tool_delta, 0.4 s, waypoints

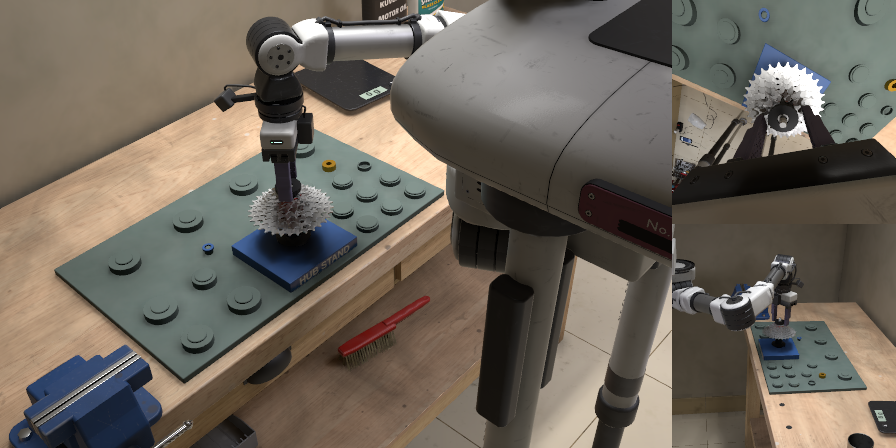R -112 691 990, -1 100 -1, 6 1 100, 50. Base. Camera 840, -3 62 79, 100 6 0

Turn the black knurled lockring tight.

R500500500500500397500 B500500500
